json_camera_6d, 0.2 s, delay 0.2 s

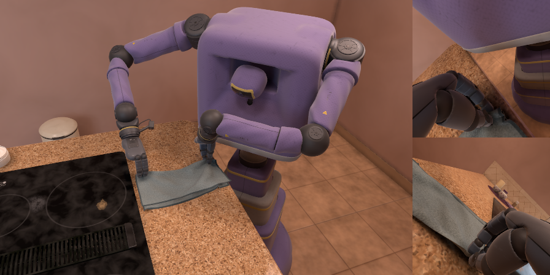R -206 113 1046, 5 93 35, 33 32 -89, 0, tips 17 29 105, 26 40 106, 7 40 106. L 7 73 1120, 4 91 41, 34 37 -86, 0, tips 17 -34 107, 26 -45 108, 7 -45 108. Camera 732, 3 -81 -58
{"right": {"position": [-0.206, 0.113, 1.046], "rotation": [0.942, -0.159, 0.294, 0.331, 0.320, -0.888], "gripper": 0.000, "thumb": [0.017, 0.029, 0.105], "index": [0.026, 0.040, 0.106], "middle": [0.007, 0.040, 0.106]}, "left": {"position": [0.007, 0.073, 1.120], "rotation": [0.941, -0.175, 0.290, 0.336, 0.374, -0.865], "gripper": 0.000, "thumb": [0.017, -0.034, 0.107], "index": [0.026, -0.045, 0.108], "middle": [0.007, -0.045, 0.108]}}

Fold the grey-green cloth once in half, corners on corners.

{"right": {"position": [-0.206, 0.114, 1.048], "rotation": [0.942, -0.160, 0.294, 0.331, 0.321, -0.887], "gripper": 0.000, "thumb": [0.019, 0.050, 0.097], "index": [0.026, 0.026, 0.097], "middle": [0.007, 0.033, 0.102]}, "left": {"position": [0.007, 0.074, 1.122], "rotation": [0.941, -0.173, 0.290, 0.336, 0.375, -0.864], "gripper": 0.000, "thumb": [0.020, -0.061, 0.095], "index": [0.026, -0.028, 0.098], "middle": [0.007, -0.035, 0.102]}}
